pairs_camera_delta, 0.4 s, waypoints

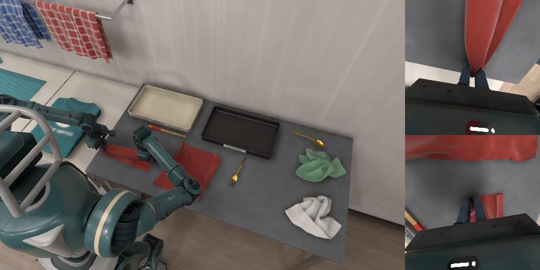R -238 112 1266, 4 55 83, -33 79 -51, 11. L -478 60 1307, 3 55 83, -33 79 -51, 11. Base. Camera 1122, -3 -56 -83

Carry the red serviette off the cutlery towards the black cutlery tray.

R: position x=+1 y=+1 z=+1 rotation rx=+0.0 ry=+0.2 rz=+0.0 grip=-3 | L: position x=+0 y=+0 z=+0 rotation rx=-0.1 ry=-0.1 rz=+0.1 grip=-7 | base forward=+0 left=+0 turn_left=+0.0
